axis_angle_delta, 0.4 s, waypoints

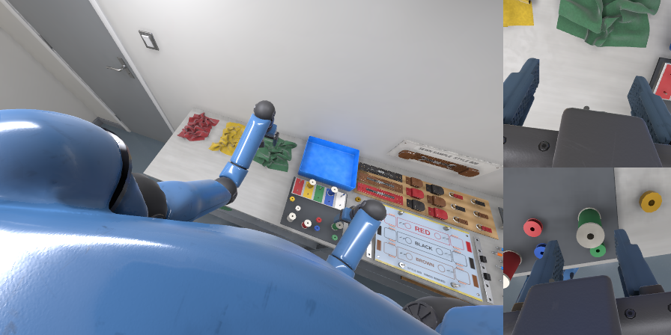R 386 -321 925, 0 0 -100, 0 -100 0, 55. L 587 148 1086, 20 0 -98, 0 -100 0, 94. Base. Camera 90 23 1752, 44 17 -88, 36 -93 0

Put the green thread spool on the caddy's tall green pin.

right position: -0.5 -0.3 -5.4; rotation: -0.77 0.63 -0.11 0.2
left position: 0.0 0.0 0.0
